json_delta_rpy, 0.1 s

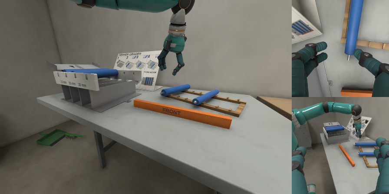R 329 -207 1064, 26 96 -7, 97 -26 4, 126, tips 0 -75 146, 12 74 147, -12 74 147. L 633 236 903, 36 27 -89, -18 -92 -35, 49, tips 0 34 145, 12 -33 147, -12 -33 146. Base. Head 34 17. Camera 168 53 917, 79 54 -30, 56 -83 0

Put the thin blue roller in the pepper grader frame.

{"left": {"position": {"x": 13.4, "y": -11.7, "z": -8.9}, "rotation": {"roll": -0.7, "pitch": -2.2, "yaw": -1.9}}}
